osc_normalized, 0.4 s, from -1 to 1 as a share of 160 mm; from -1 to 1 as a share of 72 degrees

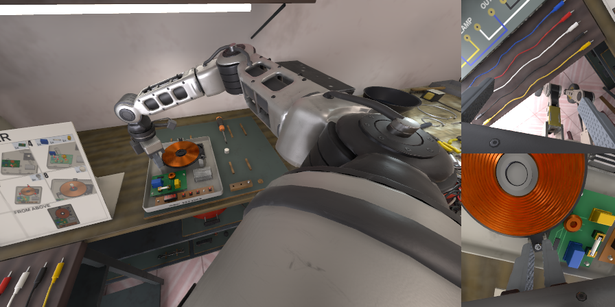R 516 -193 879, 0 0 -100, -99 16 0, 13. L 403 295 1081, 0 0 -100, 0 -100 0, 110. Base. Head -52 45. Camera 90 -64 1286, 44 -56 -71, -79 -62 0

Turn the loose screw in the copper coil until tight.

[0.001, -0.001, -0.021, 0.000, 0.002, 0.412, 0.77, 0.000, 0.000, 0.000, 0.000, 0.000, 0.000, -1.00, 0.000, 0.000, 0.000, 0.000, 0.000]
